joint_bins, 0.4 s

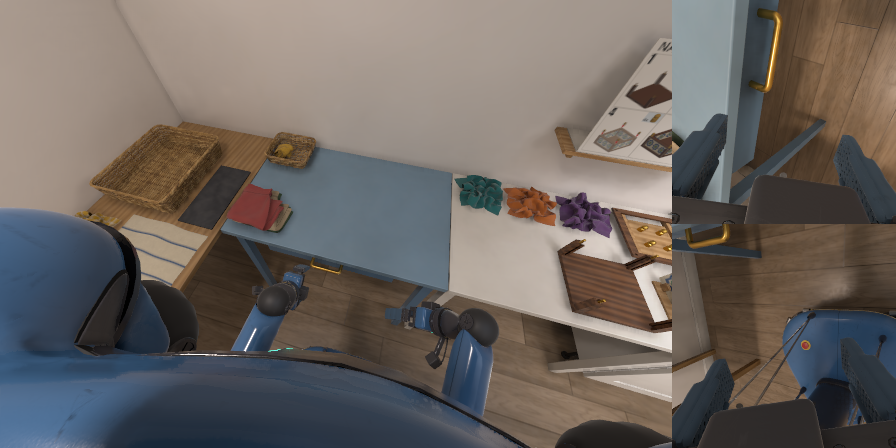R joints 7 -25 131 32 -100 -4, 307 -125 881, 14 51 -85, 12 -86 -50, 94. L joints -6 -36 132 -4 -64 -83, 336 201 851, 53 0 -85, -85 0 -53, 94. Torso joints 696. Base. Camera 98 19 1610, 54 15 -83, 27 -96 0

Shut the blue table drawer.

done
